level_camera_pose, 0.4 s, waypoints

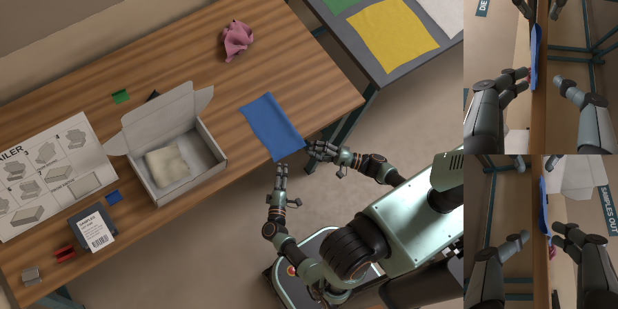R 393 1683 702, -96 5 27, -4 -100 5, 33, tips 0 -26 146, 12 24 146, -12 24 147. L 279 1687 624, 13 6 99, 4 100 -6, 36, tips 0 28 146, 12 -26 146, -12 -26 147. Base. Camera 2476, 6 93 37, 100 -6 0
R598921426404505527496400505033t500500500i500500500m500500500 L570922406513506599504600494036t500500500i500500500m500500500 B500500500

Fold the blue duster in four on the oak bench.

R588920429404505527497400506039t500497500i500504500m500504500 L568923416513505599503600495050t500506500i500494500m500493500
